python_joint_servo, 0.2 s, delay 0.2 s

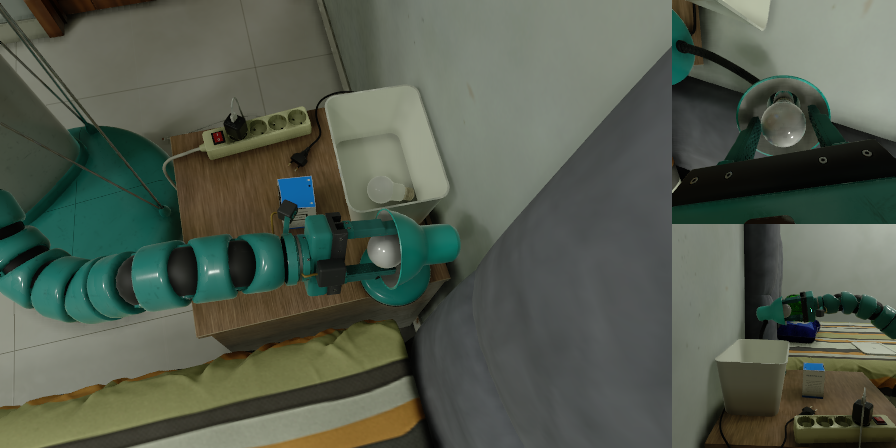R joints -38 12 25 21 61 -15 -130, 801 130 243, 73 66 -18, -20 46 87, 65. Torso joints 322. Camera 852 -116 900, -19 33 -92, 85 52 1
arm.servo_j([-0.665, 0.215, 0.442, 0.365, 1.068, -0.257, -2.267])
arm.gripper.move(0.065)
torso.move(0.322)

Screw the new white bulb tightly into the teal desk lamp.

arm.servo_j([-0.664, 0.214, 0.442, 0.365, 1.068, -0.256, -2.264])
arm.gripper.move(0.059)
